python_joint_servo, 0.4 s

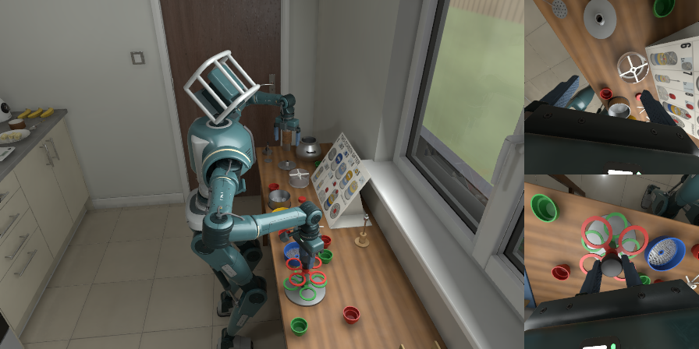R joints 76 100 -85 122 -92 82 -2, 298 -443 145, -1 1 -100, -41 91 1, 35. L joints 92 75 -80 126 -83 99 -78, 349 303 233, 0 1 -100, 77 -64 -1, 110. Torso joints 412. Base. Camera 80 -1322 1057, 7 85 -53, 99 -10 -3
right.servo_j([1.333, 1.742, -1.480, 2.126, -1.602, 1.437, -0.038])
right.gripper.move(0.035)
left.servo_j([1.600, 1.301, -1.405, 2.199, -1.452, 1.730, -1.354])
left.gripper.move(0.110)
torso.move(0.412)
base.move(0.000, 0.000, 0.000)

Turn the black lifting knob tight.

right.servo_j([1.313, 1.743, -1.462, 2.127, -1.597, 1.429, 0.405])
right.gripper.move(0.032)
left.servo_j([1.600, 1.302, -1.405, 2.199, -1.452, 1.729, -1.356])
